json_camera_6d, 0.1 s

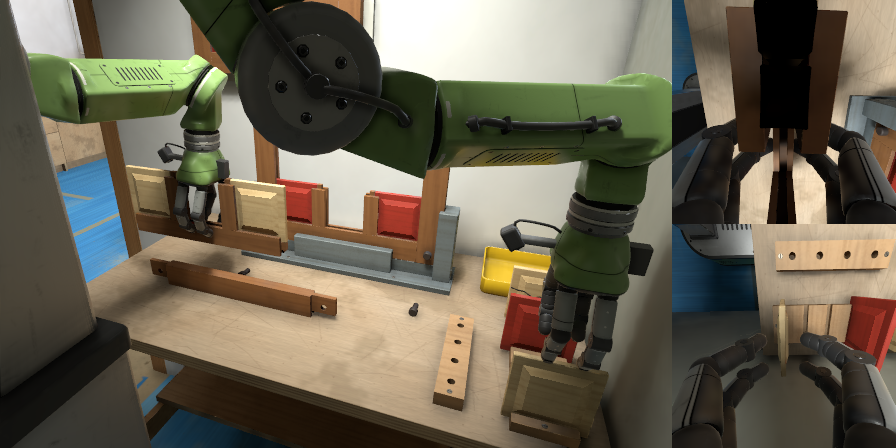R 269 138 503, 0 91 41, 34 -39 86, 35, tips 19 -25 146, 18 25 147, -18 25 147, -18 -25 146. L -244 2 801, -9 90 43, 36 -37 86, 15, tips 19 15 146, 18 -16 146, -18 -16 146, -18 15 146. Base. Camera 470, 1 -91 -41
{"right": {"position": [0.269, 0.138, 0.503], "rotation": [-0.940, -0.143, 0.309, 0.340, -0.387, 0.857], "gripper": 0.035, "thumb": [0.019, -0.025, 0.146], "index": [0.018, 0.025, 0.147], "middle": [-0.018, 0.025, 0.147], "ring": [-0.018, -0.025, 0.146]}, "left": {"position": [-0.244, 0.002, 0.801], "rotation": [-0.929, -0.233, 0.288, 0.359, -0.373, 0.856], "gripper": 0.015, "thumb": [0.019, 0.015, 0.146], "index": [0.018, -0.016, 0.146], "middle": [-0.018, -0.016, 0.146], "ring": [-0.018, 0.015, 0.146]}, "base": [0.000, 0.000, 0.000]}

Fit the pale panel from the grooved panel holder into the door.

{"right": {"position": [0.269, 0.153, 0.508], "rotation": [-0.937, -0.147, 0.316, 0.349, -0.385, 0.854], "gripper": 0.026, "thumb": [0.019, -0.022, 0.146], "index": [0.018, 0.021, 0.147], "middle": [-0.018, 0.020, 0.147], "ring": [-0.018, -0.021, 0.146]}, "left": {"position": [-0.244, 0.001, 0.801], "rotation": [-0.929, -0.233, 0.288, 0.359, -0.373, 0.855], "gripper": 0.000, "thumb": [0.019, -0.014, 0.129], "index": [0.018, 0.023, 0.122], "middle": [-0.018, 0.023, 0.122], "ring": [-0.017, -0.022, 0.123]}, "base": [0.000, 0.000, 0.000]}
